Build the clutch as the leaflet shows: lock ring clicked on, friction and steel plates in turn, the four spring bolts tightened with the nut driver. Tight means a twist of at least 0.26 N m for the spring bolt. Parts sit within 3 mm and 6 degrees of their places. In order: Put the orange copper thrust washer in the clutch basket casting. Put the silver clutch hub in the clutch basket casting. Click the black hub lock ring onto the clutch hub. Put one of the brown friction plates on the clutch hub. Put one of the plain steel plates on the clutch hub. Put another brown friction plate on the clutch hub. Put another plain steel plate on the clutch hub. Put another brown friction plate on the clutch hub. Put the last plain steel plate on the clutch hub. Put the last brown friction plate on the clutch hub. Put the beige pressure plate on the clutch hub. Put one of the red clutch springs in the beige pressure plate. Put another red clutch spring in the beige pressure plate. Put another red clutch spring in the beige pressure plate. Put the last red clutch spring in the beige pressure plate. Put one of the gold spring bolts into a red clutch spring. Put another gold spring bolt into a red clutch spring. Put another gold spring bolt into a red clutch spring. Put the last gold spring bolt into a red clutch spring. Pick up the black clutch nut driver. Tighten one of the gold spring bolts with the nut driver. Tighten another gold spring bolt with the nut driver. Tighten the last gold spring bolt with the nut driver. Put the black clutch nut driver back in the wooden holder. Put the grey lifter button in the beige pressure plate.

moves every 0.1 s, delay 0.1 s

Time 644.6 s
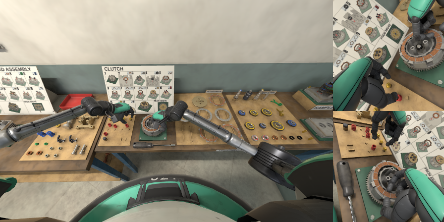C551 R488632329495599486431507572008t518530607i521560608m507545563r490543557l478542551e580589274 L445627341500600500444500417020t515478625i515429626m506457574r490460566l478461560e380557257 E497551

Rt500496500i499507500m500499505r500500502l500500503
Rt500498500i498506500m500498507r500497504l500499503
Ri498503500m500499507r500498507l501498505
Ri498501499m500501506l501499503
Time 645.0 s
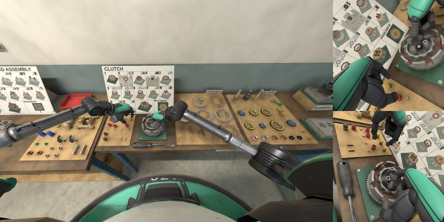C551 R488632329495599486431507572014t518526607i519567608m507543570r490540561l478540554e580589274 L445627341500600500444500417020t515478625i515429626m506457574r490460566l478461560e380557257 E497551

Rt499501499i498500499m499501506r500500504l500500503
Rm499501505r500500502l500500502
Rm500500504r500500502
hold
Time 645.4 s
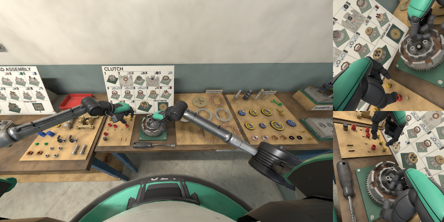C551 R488632329495599487431507572014t517527606i517568608m506544576r490540565l478540558e580589274 L445627341500600500444500417020t515478625i515429626m506457574r490460566l478461560e380557257 E497551

Rm500500499l501500501
R501498501t500499500i500501500
R509488505m500500498
R519478509l500499501
R533482515t500499500
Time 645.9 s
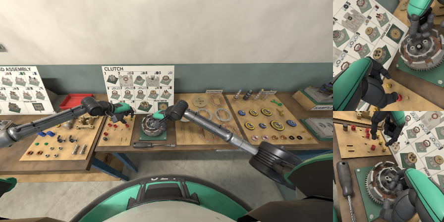C551 R489630330495599486431507572015t517526606i517568608m506544575r490540566l479540559e581588274 L445627341500600500444500417020t515478625i515429626m506457574r490460566l478461560e381557257 E497551

R543494520
R545504521500503500500
R540508518500506499500
R530509514501511498500
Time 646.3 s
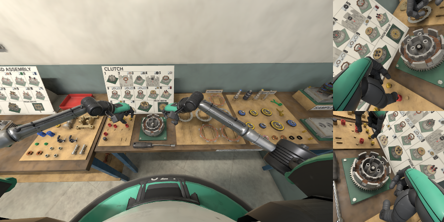C551 R505626338495599487433506574016t517525606i517569608m506544574r490540566l479539560e590583273 L445627341500600500444500417020t515478625i515429626m506457574r490460566l478461560e380557257 E497551

R522508510503516498500
R517509507503518497500
R516510507503519497500
R516511507503519497500
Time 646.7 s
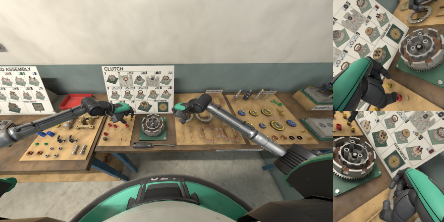C551 R516630343496599490449506586016t517525606i517569608m506544574r490540566l479539560e594583269 L445627341500600500444500417020t515478625i515429626m506457574r490460566l478461560e380557257 E497551

R516512507504518497500
R516512507504518497500
R516513507503519497500
R515512507503519497500
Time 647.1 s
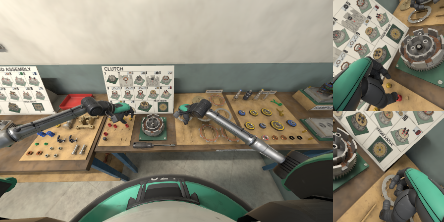C551 R523635346497600496475503597016t517525606i517569608m506544574r490540566l479539560e593586265 L445627341500600500444500417020t515478625i515429626m506457574r490460566l478461560e380557257 E497551

R514512506503517497500
R509507504502510498500
R504503501501504499500
hold
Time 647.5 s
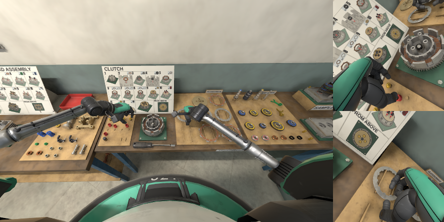C551 R529640348500600499497501600016t517525606i517569608m506544574r490540566l479539560e590589263 L445627341500600500444500417020t515478625i515429626m506457574r490460566l478461560e380557257 E497551

hold
R499507502500501500500
R499515503
R499517502500501500500e496502501
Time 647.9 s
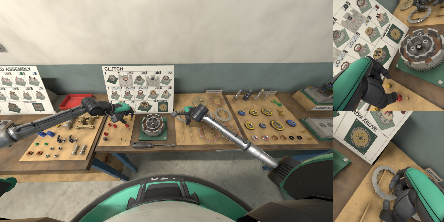C551 R529642349500600500499500600016t517525606i517569608m506544574r490540566l479539560e589590263 L445627341500600500444500417020t515478625i515429626m506457574r490460566l478461560e380557257 E497551

R500514501e499501501
R501508500 Le499497501
hold
hold
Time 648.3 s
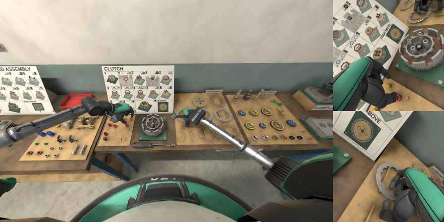C551 R529647349500600500500500600016t517525606i517569608m506544574r490540566l479539560e589590263 L445627341500600500444500417020t515478625i515429626m506457574r490460566l478461560e380556257 E497551

Rt500503500i500497500
Rt500505500i500495500
hold
Ri501495500
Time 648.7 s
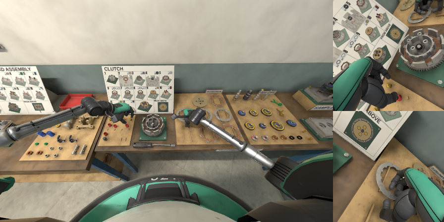C551 R529647349500600500500500600013t517527606i517566608m506544574r490540566l479539560e589590263 L445627341500600500444500417020t515478625i515429626m506457574r490460566l478461560e380556257 E497551

Ri501495500
Rt501501500i501495500
Rt500502500i500495500
Rt500503500i500495500
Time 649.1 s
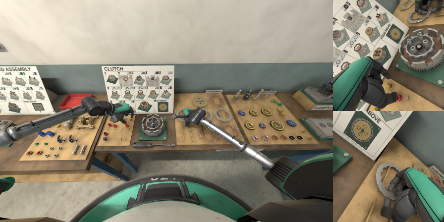C551 R529647349500600500500500600007t517530606i518561608m506544574r490540566l479539560e589590263 L445627341500600500444500417020t515478625i515429626m506457574r490460566l478461560e380556257 E497551

Rt500504500i500495500
Rt500500499i500499499
R500500500t501503498i501497497m500500498r500500498l500500499
Rm500500497r500500497l501500498
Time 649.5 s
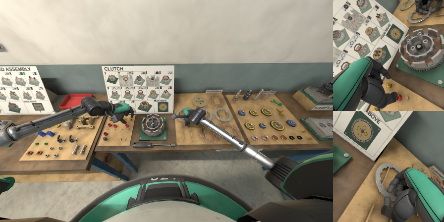C551 R529647349500600500500500600004t517532607i518558609m506544574r490540566l479539560e589590263 L445627341500600500444500417020t515478625i515429626m506457574r490460566l478461560e380556258 E497551

Rt501504499i501496499m500500497l501500497
R500496500m500500497r500500497
R500490500501500500500t500502499m500500497l500501498
R500481500504500500500m500500497r500501498
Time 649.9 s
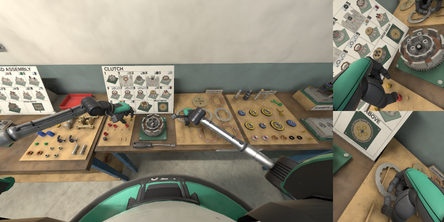C551 R529646349500600500500500600002t518533606i519557608m506544570r490540563l479539557e589590263 L445627341500600500444500417020t515478625i515429626m506457574r490460566l478461560e380556258 E497551

R500476499506500500500r500501498l500501499
R500483499
hold
hold
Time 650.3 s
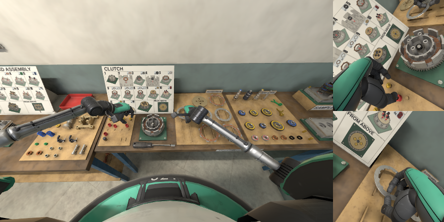C551 R529638349500600506500494600002t518534606i519558609m506544568r490541561l479540555e591590262 L445627341500600500444500417020t515478625i515429626m506457574r490460566l478461560e380556258 E497551

hold
hold
R496477498503500500500
R491457496504499500500
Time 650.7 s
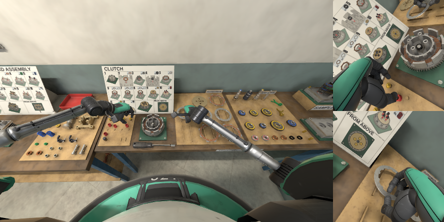C551 R529638349500600506500494600002t518534606i519558609m506544568r490541561l479540555e591589262 L445627341500600500444500417020t515478625i515429626m506457574r490460566l478461560e380556257 E497551

R487461494503494500500i501494496l500500499
R484477493501487500500
R482490492500483500500
R481496492499481499500
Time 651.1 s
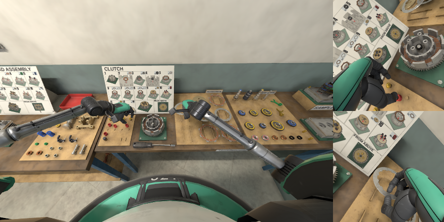C551 R524624347499600510491490599002t518534605i519558609m506544568r490541561l478540555e593588263 L445627341500600500444500417020t515478625i515429626m506457574r490460566l478461560e380556258 E497551

R480499492499481499500
R479500492499481500500e504493508
R479500491499481500500
R479499491499481500500
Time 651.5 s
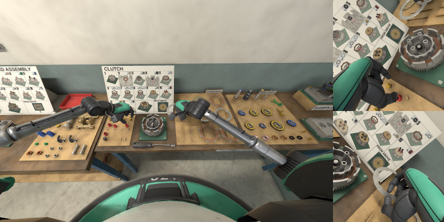C551 R515624344498600508464491593002t518534605i519558609m506544568r490541560l478540555e594586266 L445627341500600500444500417020t515478625i515429626m506457574r490460566l478461560e380556257 E497551

R479500491499481500500
R480500492499481500500
R480500492499481500500t500501500i501494495m500500499r500501499
R479500491498480500500
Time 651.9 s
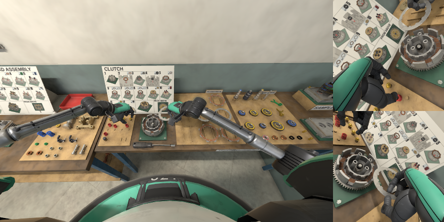C551 R505624340497600506436493577002t518534605i519558609m506544568r490541560l478540555e593583271 L445627341500600500444500417020t515478625i515429626m506457574r490460566l478461560e380556257 E497551

R479499491499481500500
R478500491499482500500
R474502489499484500500
R471503488499488501500
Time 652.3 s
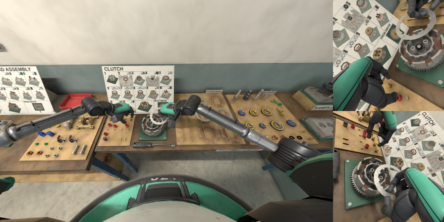C551 R497624336497600504419495559002t518533606i519557608m506544567r490542560l478540554e590582275 L445627341500600500444500417020t515478625i515429626m506457574r490460566l478461560e380556257 E497551

R481502492499493501500
R493500497
R500499500500500500500
hold
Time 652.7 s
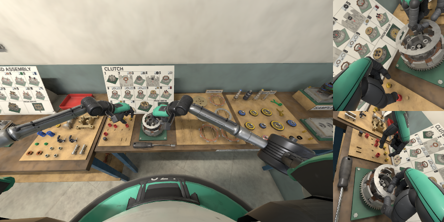C551 R489625333496600502413495549002t518533606i519557608m506544567r490542560l478540554e586583278 L445627341500600500444500417020t515478625i515429626m506457574r490460566l478461560e381556257 E497551

R500500500
R499505501494502497500
R499510502489504495500
R499514501492503496500
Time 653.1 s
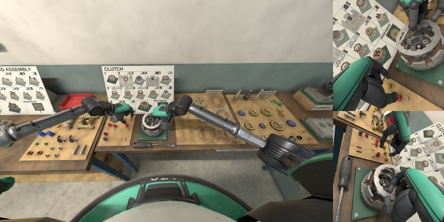C551 R489626333497600499414498550002t518533606i519557608m506544567r490542560l478540554e584583279 L445627341500600500444500417020t515478625i515429626m506457574r490460566l478461560e380556258 E497551

R499516500
R500511500
R501504500
hold
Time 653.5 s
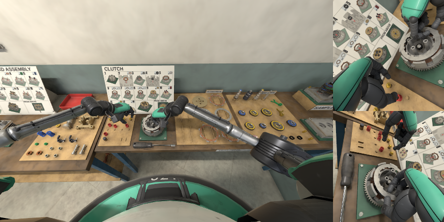C551 R489632333501600492415505552002t518533606i519557608m506544567r490542560l478540554e581584280 L445627341500600500444500417020t515478625i515429626m506457574r490460566l478461560e380556258 E497551

Ri501495497
hold
hold
R500501500499501500500m500500501r500500501
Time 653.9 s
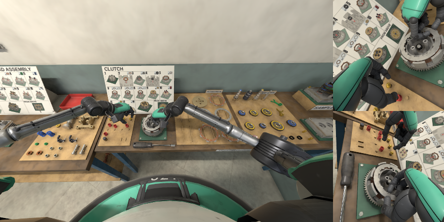C551 R489632333501600492415505552002t518533606i519557608m506544567r490542560l478540554e581584280 L445627341500600500444500417020t515478625i515429626m506457574r490460566l478461560e380556258 E497551

R500502500499501499500t499501500i500496498l500500501
Rt500501500i500499499l500500501
Rt500499500i500501500m500500499r500500499l500500499
Rt500498500i500502500r500500499l500500499
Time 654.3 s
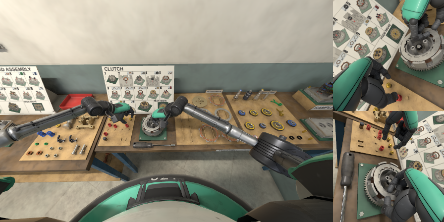C551 R489632333502600492415506553002t518533607i519557608m506544568r490542561l478540555e580584280 L445627341500600500444500417020t515478625i515429626m506457574r490460566l478461560e380556258 E497551

Rt500497501i500502500
Rt500497500i500502500
Rt500495500i499506499m500500501r500500501l500500501
Rt500498499i499507499m500500503r500500502l501499502
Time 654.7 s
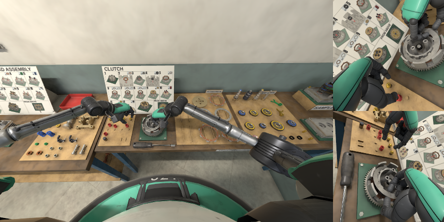C551 R489632333502600492415506553006t518531607i519560608m506544567r490542560l478540554e581584280 L445627341500600500444500417020t515478625i515429626m506457574r490460566l478461560e380556257 E497551

Rt500499500i499506499l501499503
Ri499504500m500500504r500500502l501499503
Rm500500505r500500502
Ri499501500m500501506l500500502
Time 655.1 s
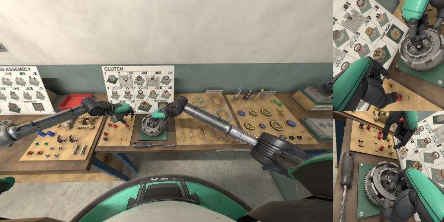C551 R489632333502600492415506553012t518529607i518567607m506543570r490541562l479539557e581584280 L445627341500600500444500417020t515478625i515429626m506457574r490460566l478461560e380556258 E497551

Rm500501506r500500502
Ri499500500m499501505
Ri500499501r500500502l500500501
R500501501r500499501
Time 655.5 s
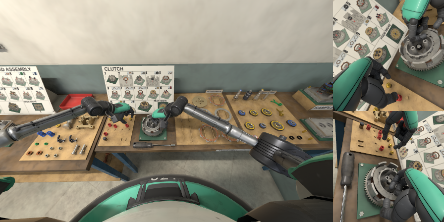C551 R489632333502600492415506553012t518528607i517567608m506544577r490541565l478539559e581584280 L445627341500600500444500417020t515478625i515429626m506457574r490460566l478461560e380556258 E497551

R501499500t499496500i499503500
R507487499t499494500i499506499m500500501r500499501
R516476497i498506499m501500500
R531480494m500500498
R544493490i499500500m500499498
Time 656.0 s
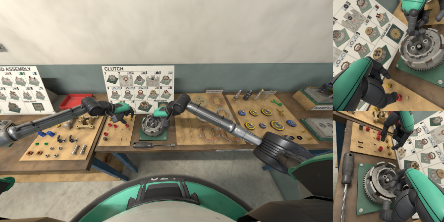C551 R492627332502600492415506553020t517524607i517572607m506544578r490540566l478539559e584583280 L445627341500600500444500417020t515478625i515429626m506457574r490460566l478461560e381556257 E497551

R551501488499501500500i500498500m500500497
R551503488499503500500
R550506488500507500500
R549509489502512500500
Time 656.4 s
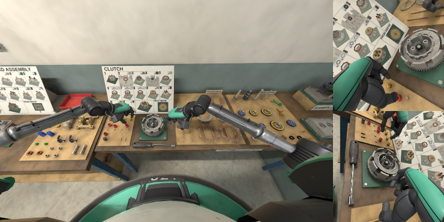C551 R515626327501600492417505556020t517522607i517571607m506544575r490540566l478539559e605575267 L445627341500600500444500417020t515478625i515429626m506457574r490460566l478461560e380556258 E497551

R549512489502515499500
R550513488502516499500
R550513488502516499500
R549513489502516500500
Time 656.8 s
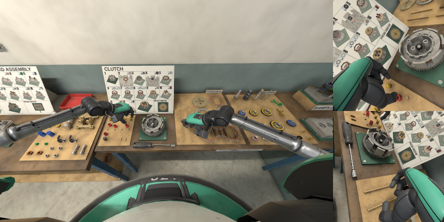C551 R533631323500600495429504571020t517522607i517571607m506544575r490540566l478539559e615567256 L445627341500600500444500417020t515478625i515429626m506457574r490460566l478461560e380556257 E497551

R549513489502516500500
R549513489502516499500
R549513489502516499500
R546513490502515499500
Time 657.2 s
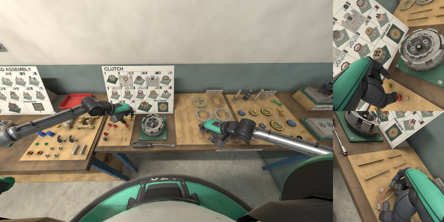C551 R557637318500600498450501587020t517522607i517571607m506544575r490540566l478539559e625547246 L445627341500600500444500417020t515478625i515429626m506457574r490460566l478461560e380556258 E497551

R529508493502509499500
hold
R501500500500501500500
hold
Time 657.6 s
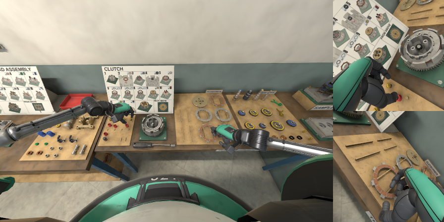C551 R567640316500600501460499592020t517522607i517571607m506544575r490540566l478539559e626542245 L445627341500600500444500417020t515478625i515429626m506457574r490460566l478461560e380556258 E497551

hold
L506489499500504500500t500501500i500499500
L512480499500509500500t500506500i500493500
L515483499500514500500t500512500i500488500
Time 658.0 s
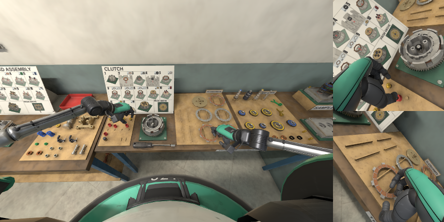C551 R567640316500600500460500592020t517522607i517571607m506544575r490540566l478539559e626542245 L447624341500600500441500419021t515478625i515428626m506457574r490460566l478461560e380555258 E497551

L516493499500517500500t500516500i499484500
L517499499500518499500t500515500i499486500
L518499499500518499500i500491499
L519499499500518500500
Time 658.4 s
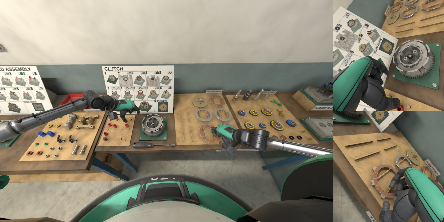C551 R567640316500600500460500592020t517522607i517571607m506544575r490540566l478539559e626542245 L453621341500600500425500434044t515493625i515412626m506457574r490460566l478461560e382556261 E497551

L519500498500518500500
L519500498500518499500
L518500499500518499500
L519500499500518500500
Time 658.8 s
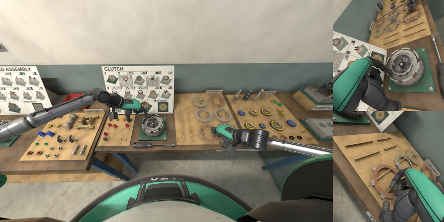C551 R567640316500600500460500592020t517522607i517571607m506544575r490540566l478539559e626542245 L462621340500600500409500459050t515498625i515408625m506457574r490460566l478461560e387559269 E497551

L519500498500518500500
L519500498500518500500
L518499499501518500500e515502517
L519499499501518500500
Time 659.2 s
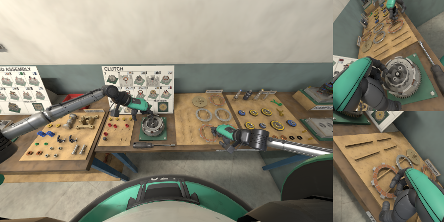C551 R567640316500600500460500592020t517522607i517571607m506544575r490540566l478539559e626542245 L469622339500600500402500481050t515498625i515408625m506457574r490460566l478461560e392561273 E497551

L518501498500518500500
L517505498500517499500
L515509499500514499500
L509507499500509500500
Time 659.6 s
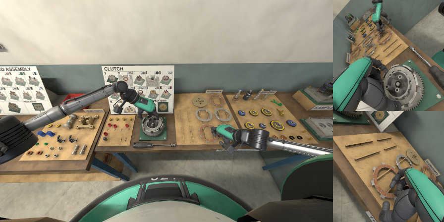C551 R567640316500600500460500592020t517522607i517571607m506544575r490540566l478539559e626542245 L477622339500600501400500508050t515498625i515408625m506457574r490460566l478461560e399563280 E497551

hold
hold
hold
hold
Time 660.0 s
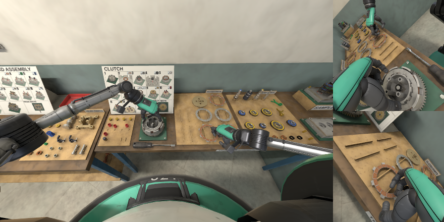C551 R567640316500600500460500592020t517522607i517571607m506544575r490540566l478539559e626542245 L479624338500600501401500516050t515498625i515408625m506457574r490460566l478461560e402564282 E497551

L499508500499499499500
L499515500
L499514500
L500507500
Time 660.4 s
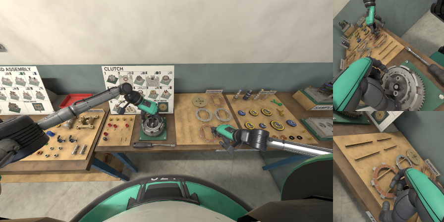C551 R567640316500600500460500592020t517522607i517571607m506544575r490540566l478539559e626542245 L479627338501600500401501515050t515498625i515408625m506457574r490460566l478461560e403565282 E497551

L500503499
L501502499
hold
L501501500
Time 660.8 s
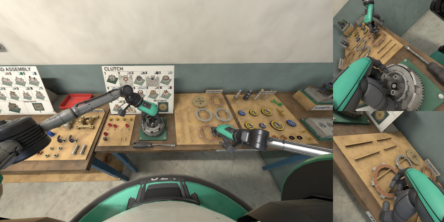C551 R567640316500600500460500592020t517522607i517571607m506544575r490540566l478539559e626542245 L479629338501600500401501515051t515498625i515408625m506457574r490460566l478461560e404566281 E497551

hold
L500501500
Li500499501
hold
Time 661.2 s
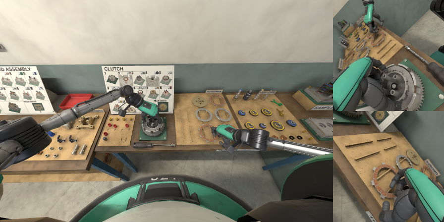C551 R567640316500600500460500592020t517522607i517571607m506544575r490540566l478539559e626542245 L479630338502600500401502515050t515498625i515409625m506457574r490460566l478461560e404566281 E497551

L500501500500499500500
L501501499500497500500
L502501499500496500500
L501501500500499501500
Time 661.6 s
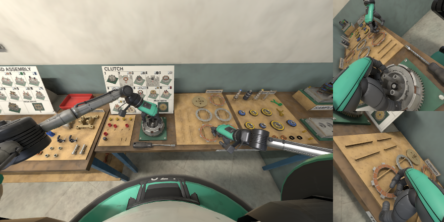C551 R567640316500600500460500592020t517522607i517571607m506544575r490540566l478539559e626542246 L479630338502600500401502513050t515498625i515409626m506457574r490460566l478461560e403566281 E497551

L499501500500504501500i499498499
L499501501500506501500
L499501501500506500500i500499499
L499501500500502500500
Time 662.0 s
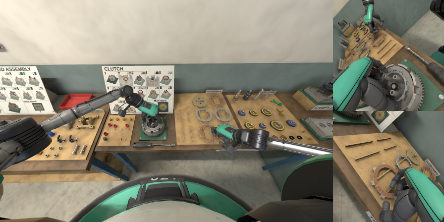C551 R567640316500600500460500592020t517522607i517571607m506544575r490540566l478539559e626542245 L479630338502600500401502517051t515498625i514407625m506457574r490460566l478461560e404566282 E497551

L499499500500496501500t500499500i501503500
L497488500500495501500t500493500i501509501
L495478500500496500500t500490500i500514501e489488499
L490480501500490500500t500490499i500513500
